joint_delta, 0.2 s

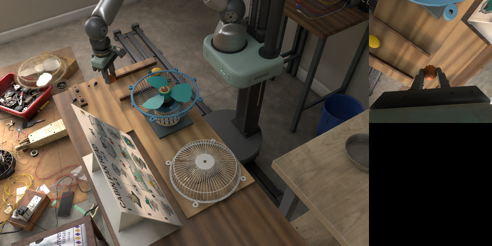R joints 35 47 55 93 -43 63 -101, 597 9 960, 0 0 -100, 73 68 0, 31. Torso joints 530. Base. Camera 744 1024 1797, -27 -60 -76, -89 45 -4

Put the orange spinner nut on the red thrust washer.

R508471549532506520416469 B500500500
